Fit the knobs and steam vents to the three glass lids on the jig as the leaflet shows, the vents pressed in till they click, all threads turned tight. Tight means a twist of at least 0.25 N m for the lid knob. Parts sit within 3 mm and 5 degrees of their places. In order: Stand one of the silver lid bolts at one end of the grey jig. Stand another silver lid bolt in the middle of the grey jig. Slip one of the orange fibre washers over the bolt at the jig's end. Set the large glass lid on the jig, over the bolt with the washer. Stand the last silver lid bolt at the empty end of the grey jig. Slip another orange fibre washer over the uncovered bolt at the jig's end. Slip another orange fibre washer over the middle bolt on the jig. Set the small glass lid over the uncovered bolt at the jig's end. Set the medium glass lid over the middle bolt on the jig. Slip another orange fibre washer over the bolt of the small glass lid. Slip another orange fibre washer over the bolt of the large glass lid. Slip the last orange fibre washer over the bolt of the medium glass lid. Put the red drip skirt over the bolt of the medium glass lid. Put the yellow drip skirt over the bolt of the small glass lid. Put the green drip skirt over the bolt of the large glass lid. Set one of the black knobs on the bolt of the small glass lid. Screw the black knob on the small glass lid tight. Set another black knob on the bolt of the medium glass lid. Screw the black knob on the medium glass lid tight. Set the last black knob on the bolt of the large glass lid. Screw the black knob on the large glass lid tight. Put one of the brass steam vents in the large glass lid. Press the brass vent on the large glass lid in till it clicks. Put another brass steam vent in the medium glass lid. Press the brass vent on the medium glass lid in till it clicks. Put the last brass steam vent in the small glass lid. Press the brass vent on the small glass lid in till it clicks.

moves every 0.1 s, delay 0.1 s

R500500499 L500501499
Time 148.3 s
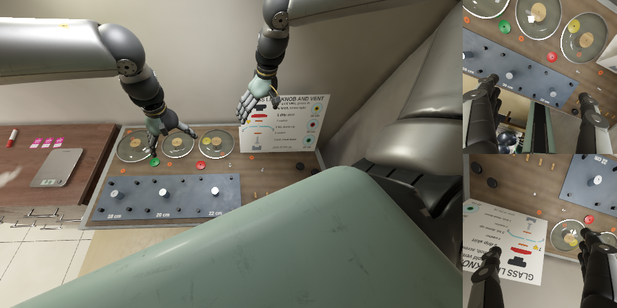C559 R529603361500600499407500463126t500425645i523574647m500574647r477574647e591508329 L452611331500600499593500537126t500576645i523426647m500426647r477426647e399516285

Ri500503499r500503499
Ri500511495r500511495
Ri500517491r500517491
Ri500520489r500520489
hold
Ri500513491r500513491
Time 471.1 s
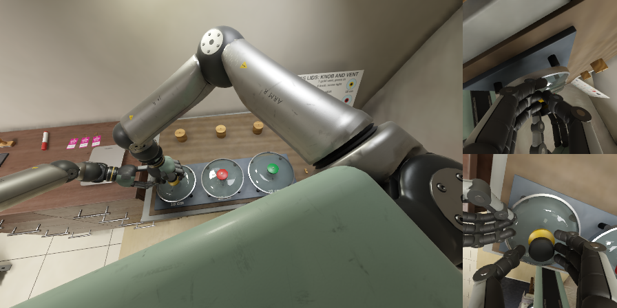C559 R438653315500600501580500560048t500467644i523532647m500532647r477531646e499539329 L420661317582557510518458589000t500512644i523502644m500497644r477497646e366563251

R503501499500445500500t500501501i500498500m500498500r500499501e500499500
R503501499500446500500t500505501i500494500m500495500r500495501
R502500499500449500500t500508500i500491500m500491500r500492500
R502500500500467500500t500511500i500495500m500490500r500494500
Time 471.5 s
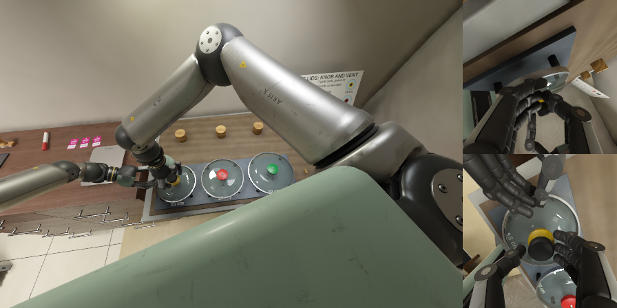C559 R439653315500600500511500599044t500468645i523529647m500530647r477529647e499538328 L420662317582557510518459589000t500512644i523502644m500497644r477497646e366563251

Rt500505500i500494500m500501500r500494500
Rt500501500i500499500m500498500r500499500
Rt500508497i500495498m500492497r500496498
Rt500516494i500492497m500486496r500492497
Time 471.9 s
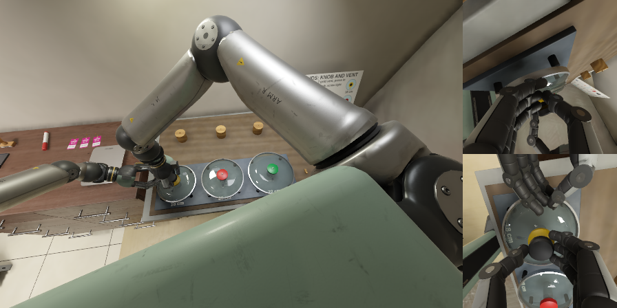C559 R439653315500600500492500600039t500473645i523523647m500530647r477523647e498535327 L420662317582557510519458589000t500512644i523502644m500497644r477497646e366563252

Rt500523491i500489496m500483495r500489496
R501501500501501500500t500521492
R501500500501503500500t500521492i500491498m500480495r500494499
R501500500500507500500
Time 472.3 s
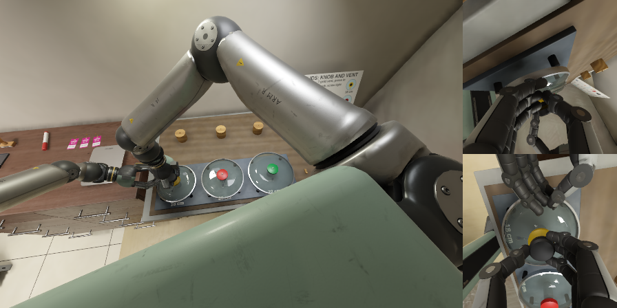C559 R439653315500600500494500600036t500476644i523519645m500529647r477515644e498535327 L420662318582557510519458589000t500512644i523502644m500497644r477497646e366563252

R500500500500514500500
R500500500500531501500m500479494
R500501500500546501500
R500500500500553500500
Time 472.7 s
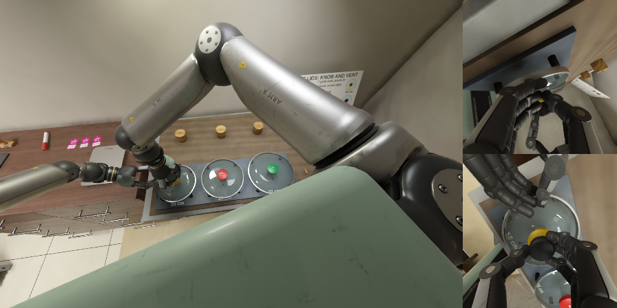C559 R439653315500600500528500596035t500476644i523519645m500529647r477515645e499538328 L420662318582557510518458589000t500512644i523502644m500497644r477497646e366563252

R500500501500555500500
R500501501500555501500
R500501501500555501500
R500501501500555500500
